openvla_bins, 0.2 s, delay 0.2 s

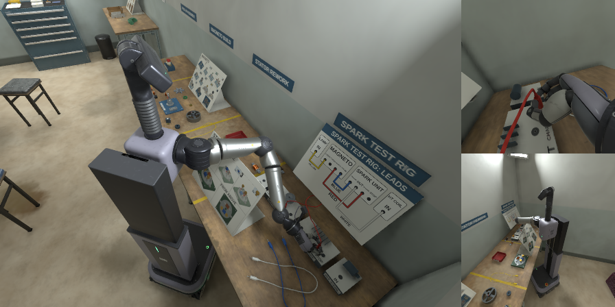R 363 374 870, 88 35 32, -1 70 -72, 2, tips 15 28 90, 16 47 91, 6 38 53, -8 36 47. Base. Camera 986, 3 -68 -73

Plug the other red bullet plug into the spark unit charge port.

129 128 129 128 128 128 0 127 122 131 127 133 131 128 128 128 128 129 127 128 128 128
